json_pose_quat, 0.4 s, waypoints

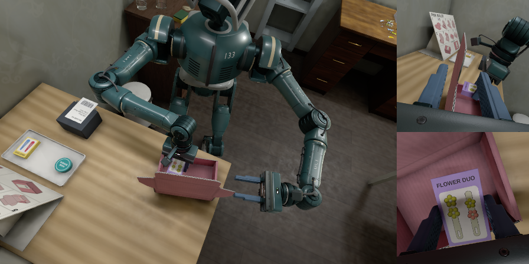R 500 -59 905, 20 -3 -98, -17 -99 0, 55. L 585 135 1044, 1 -100 0, -100 -1 4, 40. Base. Camera 770 -29 1632, -51 3 -86, -13 98 12
{"right": {"position": [0.500, -0.059, 0.905], "rotation": [0.007, 0.991, -0.083, 0.104], "gripper": 0.055}, "left": {"position": [0.585, 0.135, 1.044], "rotation": [0.509, 0.512, -0.487, 0.492], "gripper": 0.040}, "base": [0.000, 0.000, 0.000]}

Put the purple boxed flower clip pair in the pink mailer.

{"right": {"position": [0.499, 0.024, 0.894], "rotation": [-0.004, 0.994, -0.001, 0.105], "gripper": 0.052}}
